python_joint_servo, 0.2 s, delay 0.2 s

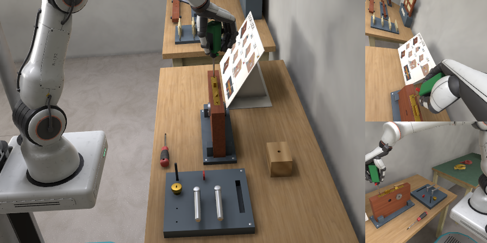R joints -39 20 88 -7 44 -18, 565 453 337, -4 -4 -100, 72 69 -5, 36, tips 18 40 176, 29 95 178, 6 98 178, -17 89 173, -39 92 155. Torso joints 567. Base. Camera 503 -978 1021, -4 82 -57, 100 0 -8
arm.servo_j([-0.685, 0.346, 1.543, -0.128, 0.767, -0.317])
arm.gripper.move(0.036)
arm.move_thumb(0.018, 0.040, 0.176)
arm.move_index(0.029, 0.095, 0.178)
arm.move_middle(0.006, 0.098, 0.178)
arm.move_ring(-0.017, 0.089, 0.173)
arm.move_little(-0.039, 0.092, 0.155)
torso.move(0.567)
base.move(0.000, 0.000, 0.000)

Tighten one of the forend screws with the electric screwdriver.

arm.servo_j([-0.685, 0.346, 1.541, -0.129, 0.771, -0.318])
arm.gripper.move(0.021)
arm.move_thumb(0.026, 0.080, 0.161)
arm.move_index(0.028, 0.070, 0.170)
arm.move_middle(0.006, 0.080, 0.171)
arm.move_ring(-0.017, 0.090, 0.173)
